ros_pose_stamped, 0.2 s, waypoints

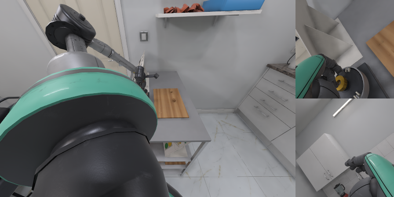R 511 -246 642, 82 57 4, 51 -76 40, 96, tips 15 -12 123, 21 106 124, 4 106 125, -13 107 122, -28 104 102. L 297 665 118, -3 3 -100, -45 -89 -1, 28, tips 15 -20 124, 14 -83 126, 6 -43 74, -10 -40 66, -21 -39 59. Base. Head 63 40. Camera 53 76 568, 33 69 -65, 89 -45 -3
right_pose: {position: {x: 0.5106, y: -0.2459, z: 0.6422}, orientation: {x: -0.606, y: -0.339, z: -0.717, w: 0.070}}
right_gripper: {position: 0.0960}
right_thumb: {thumb_x: 0.0150, thumb_y: -0.0120, thumb_z: 0.1231}
right_index: {index_x: 0.0211, index_y: 0.1056, index_z: 0.1242}
right_middle: {middle_x: 0.0040, middle_y: 0.1063, middle_z: 0.1253}
right_ring: {ring_x: -0.0125, ring_y: 0.1067, ring_z: 0.1216}
right_little: {little_x: -0.0281, little_y: 0.1044, little_z: 0.1022}
left_pose: {position: {x: 0.2967, y: 0.6650, z: 0.1179}, orientation: {x: -0.972, y: 0.232, z: 0.019, w: 0.011}}
left_gripper: {position: 0.0282}
left_thumb: {thumb_x: 0.0150, thumb_y: -0.0200, thumb_z: 0.1243}
left_index: {index_x: 0.0142, index_y: -0.0830, index_z: 0.1257}
left_middle: {middle_x: 0.0060, middle_y: -0.0435, middle_z: 0.0741}
left_ring: {ring_x: -0.0097, ring_y: -0.0397, ring_z: 0.0664}
left_little: {little_x: -0.0215, little_y: -0.0394, little_z: 0.0591}
base: {forward: 0.0000, left: 0.0000, turn_left: 0.000}
head: {pan: 1.103, tilt: 0.689}

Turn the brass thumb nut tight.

right_pose: {position: {x: 0.5105, y: -0.2457, z: 0.6421}, orientation: {x: -0.606, y: -0.339, z: -0.717, w: 0.070}}
left_pose: {position: {x: 0.3000, y: 0.6567, z: 0.1176}, orientation: {x: -0.972, y: 0.233, z: 0.019, w: 0.011}}
left_gripper: {position: 0.0230}
left_thumb: {thumb_x: 0.0150, thumb_y: -0.0202, thumb_z: 0.1243}
left_index: {index_x: 0.0152, index_y: -0.0722, index_z: 0.1252}
left_middle: {middle_x: 0.0062, middle_y: -0.0433, middle_z: 0.0739}
left_ring: {ring_x: -0.0098, ring_y: -0.0397, ring_z: 0.0665}
left_little: {little_x: -0.0213, little_y: -0.0394, little_z: 0.0589}
base: {forward: -0.0001, left: 0.0003, turn_left: 0.000}
